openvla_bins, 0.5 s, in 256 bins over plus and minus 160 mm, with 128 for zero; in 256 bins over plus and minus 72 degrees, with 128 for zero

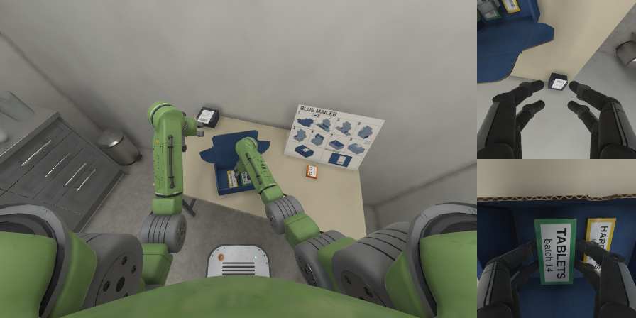R 38 88 907, 1 54 84, -98 17 -10, 52, tips 18 -34 146, 18 34 146, -18 34 147, -18 -35 147. L -197 -120 701, 0 -4 100, -100 0 0, 38, tips 18 27 147, 18 -28 147, -18 -27 147, -18 27 147. Base. Head 0 57. Camera 1649, 0 -54 -84

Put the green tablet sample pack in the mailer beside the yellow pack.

129 132 135 128 128 128 77 128 128 128 128 128 128 128 128 128 128 128 128 128 128 128 128 128 128 78 128 128 128 128 128 128 128 128 128 128 128 128 128 128 128 128 128
